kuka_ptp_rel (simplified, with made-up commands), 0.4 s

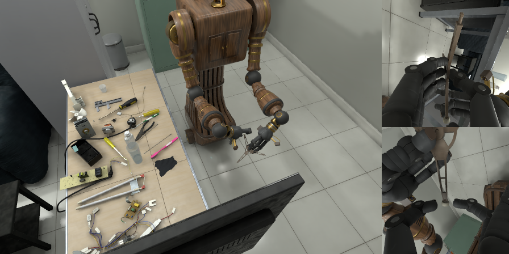R joints 18 -7 84 45 -103 121, 523 -11 675, -11 76 -64, -37 -63 -69, 25, tips 0 -22 129, 23 103 129, 0 21 131, -23 100 131. L joints 20 -8 75 45 -79 104, 609 -16 653, 21 -79 -57, 15 -55 82, 2, tips 0 12 143, 23 -4 145, 0 -7 146, -23 -4 145. Torso joints 601. Camera 1172 -513 1731, -60 17 -78, 33 94 -4

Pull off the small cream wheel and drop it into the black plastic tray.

R: PTP_REL {A1 0.10, A2 -0.37, A3 -0.76, A4 -0.52, A5 0.15, A6 -0.18}
R: GRIP(24.7)
L: PTP_REL {A1 -0.01, A2 -0.03, A3 0.04, A4 -0.06, A5 -0.01, A6 0.02}
L: GRIP(0.0)
L: SET_thumb({thumb_x 0.0, thumb_y 0.8, thumb_z 1.7})
L: SET_index({index_x 0.0, index_y 1.8, index_z -1.6})
